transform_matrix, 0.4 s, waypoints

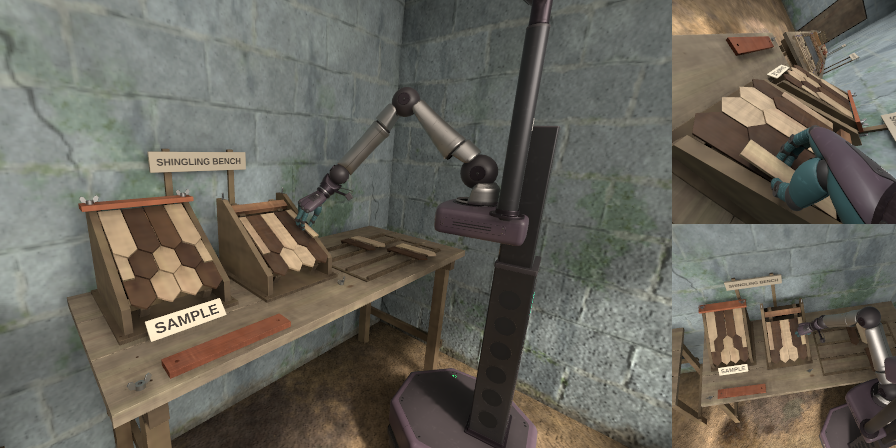R 616 229 946, 37 -6 -93, 14 99 -1, 23, tips 15 29 123, 23 67 125, 6 67 124, -10 43 56, -22 42 51. Base. Camera -170 1168 1264, 55 -80 -25, -82 -57 4
matrix: -0.920 0.144 0.365 0.616 0.129 0.989 -0.065 0.229 -0.371 -0.012 -0.929 0.946; gripper: 0.023; thumb: 0.015 0.029 0.123; index: 0.023 0.067 0.125; middle: 0.006 0.067 0.124; ring: -0.010 0.043 0.056; little: -0.022 0.042 0.051
base: 0.000 0.000 0.000

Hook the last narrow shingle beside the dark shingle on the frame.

matrix: -0.921 0.144 0.361 0.614 0.129 0.990 -0.064 0.229 -0.367 -0.012 -0.930 0.944; gripper: 0.028; thumb: 0.015 0.026 0.124; index: 0.024 0.070 0.125; middle: 0.006 0.070 0.124
